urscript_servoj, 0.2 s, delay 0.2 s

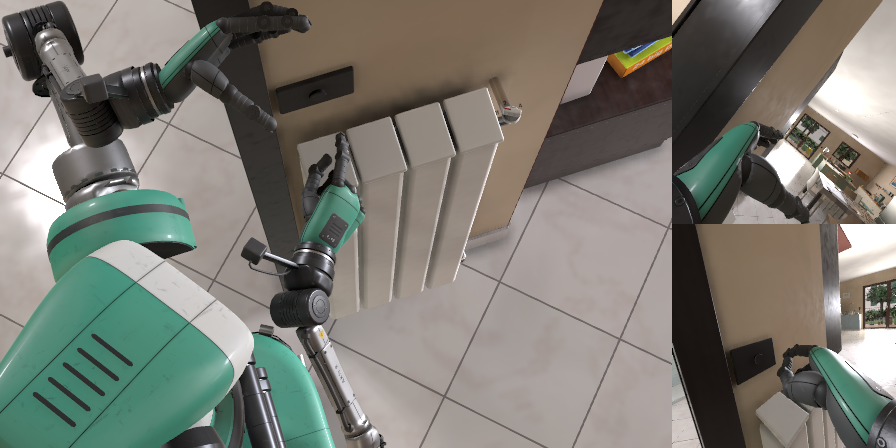R joints 53 7 -65 126 12 -60 85, 322 244 1132, 0 83 -55, 86 28 43, 0, tips 33 78 95, 29 110 121, 5 40 64, -10 38 58, -22 38 55. L joints 61 98 23 140 80 -75 130, 298 232 1485, 82 -57 -8, -57 -77 -28, 96, tips 15 12 123, 21 -106 124, 4 -106 125, -13 -107 122, -28 -104 102. Torso joints 274. Camera 229 -279 2470, 7 31 -95, 95 -30 -3
servoj([0.9219, 0.1278, -1.1384, 2.2031, 0.2117, -1.0519, 1.4819]) # right
rq_move(255) # right
set_thumb([0.033, 0.078, 0.095]) # right
set_index([0.029, 0.110, 0.121]) # right
set_middle([0.005, 0.040, 0.064]) # right
set_ring([-0.010, 0.038, 0.058]) # right
set_little([-0.022, 0.038, 0.055]) # right
servoj([1.0656, 1.7059, 0.4063, 2.4443, 1.3970, -1.3040, 2.2663]) # left
rq_move(0) # left
set_thumb([0.015, 0.012, 0.123]) # left
set_index([0.021, -0.106, 0.124]) # left
set_middle([0.004, -0.106, 0.125]) # left
set_ring([-0.013, -0.107, 0.122]) # left
set_little([-0.028, -0.104, 0.102]) # left
set_torso([0.274])

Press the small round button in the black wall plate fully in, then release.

servoj([1.0836, 0.0435, -1.1541, 2.0482, 0.4895, -1.0604, 1.3214]) # right
set_thumb([0.033, 0.079, 0.095]) # right
set_little([-0.022, 0.037, 0.055]) # right
servoj([1.0650, 1.7094, 0.4077, 2.4433, 1.3994, -1.3013, 2.2669]) # left
